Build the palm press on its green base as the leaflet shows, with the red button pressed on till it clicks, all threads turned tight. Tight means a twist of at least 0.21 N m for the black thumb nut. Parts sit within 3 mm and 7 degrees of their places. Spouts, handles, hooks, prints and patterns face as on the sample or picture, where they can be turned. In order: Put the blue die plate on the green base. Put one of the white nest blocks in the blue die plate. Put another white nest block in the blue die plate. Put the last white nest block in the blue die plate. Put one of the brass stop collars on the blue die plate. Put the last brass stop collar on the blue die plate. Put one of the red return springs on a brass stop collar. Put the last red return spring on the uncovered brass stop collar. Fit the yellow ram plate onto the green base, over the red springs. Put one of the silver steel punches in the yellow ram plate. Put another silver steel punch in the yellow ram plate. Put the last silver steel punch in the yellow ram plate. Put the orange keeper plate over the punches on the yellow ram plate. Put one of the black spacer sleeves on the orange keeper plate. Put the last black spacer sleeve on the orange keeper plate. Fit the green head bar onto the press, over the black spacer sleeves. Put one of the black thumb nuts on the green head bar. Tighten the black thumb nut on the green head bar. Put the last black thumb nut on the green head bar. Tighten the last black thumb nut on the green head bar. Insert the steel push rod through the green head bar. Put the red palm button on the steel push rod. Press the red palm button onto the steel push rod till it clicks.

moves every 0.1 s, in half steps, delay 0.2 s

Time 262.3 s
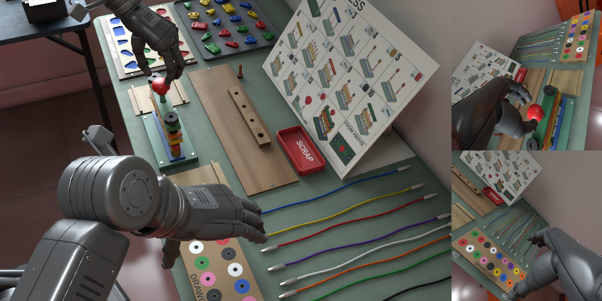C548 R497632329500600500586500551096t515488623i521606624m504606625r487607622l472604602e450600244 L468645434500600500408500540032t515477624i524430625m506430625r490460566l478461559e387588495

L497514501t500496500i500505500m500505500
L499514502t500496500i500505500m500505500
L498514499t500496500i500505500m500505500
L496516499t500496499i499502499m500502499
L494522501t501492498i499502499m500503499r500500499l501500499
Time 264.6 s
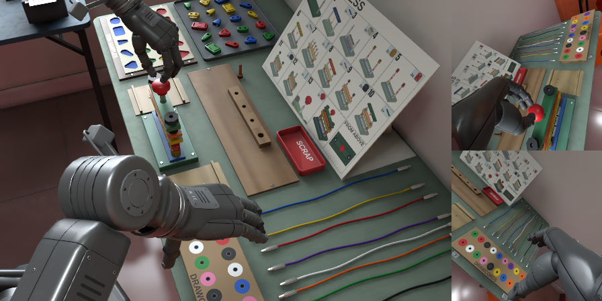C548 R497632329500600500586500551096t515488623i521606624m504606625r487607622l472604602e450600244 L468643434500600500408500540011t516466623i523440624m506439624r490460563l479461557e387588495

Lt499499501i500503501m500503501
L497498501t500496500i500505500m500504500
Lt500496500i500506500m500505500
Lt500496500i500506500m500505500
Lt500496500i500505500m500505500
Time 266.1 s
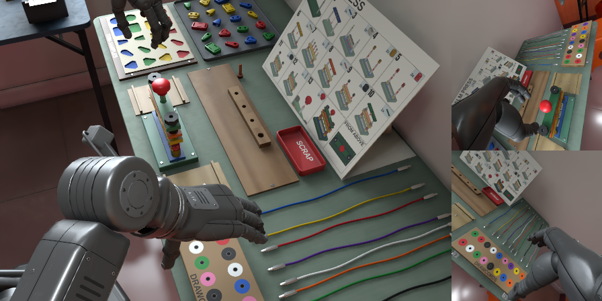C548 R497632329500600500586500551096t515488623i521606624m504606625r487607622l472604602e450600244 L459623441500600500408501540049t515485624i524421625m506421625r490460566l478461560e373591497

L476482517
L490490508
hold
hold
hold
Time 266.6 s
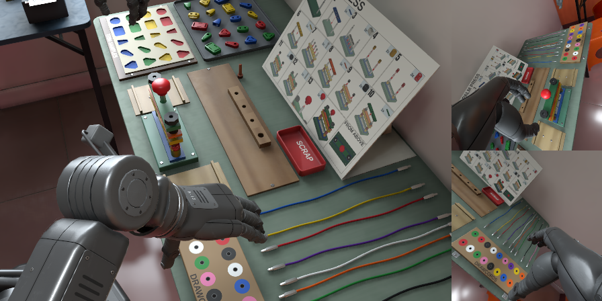C548 R497632329500600500586500551096t515488623i521606624m504606625r487607622l472604602e450600244 L451618447500600500408500540050t515486624i524421625m506421625r490460566l478461560e367594498

hold
hold
L500500500
hold
hold
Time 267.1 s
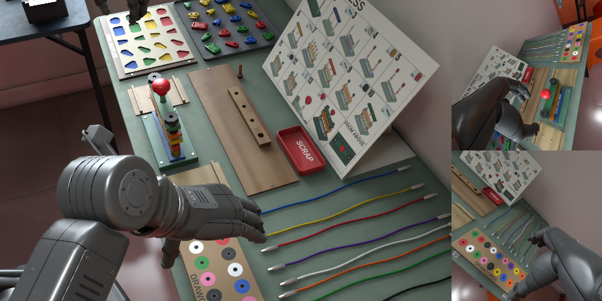C548 R497632330500600500586500551096t515488623i521606624m504606625r487607622l472604602e450600244 L451618447500600500408500540050t515486624i524421625m506421625r490460566l478461560e368594498

hold
hold
hold
hold
hold
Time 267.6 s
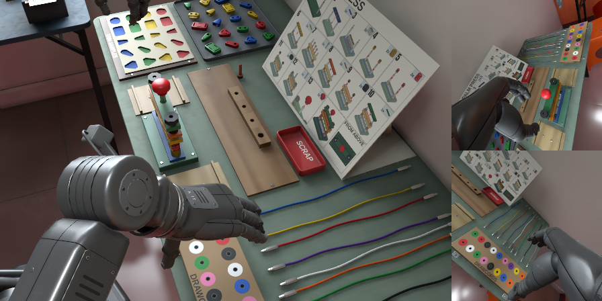C548 R497632330500600500586500551096t515488623i521606624m504606625r487607622l472604602e450600244 L452618447500600500408500540050t515486624i524421625m506421625r490460566l478461560e368594498

done
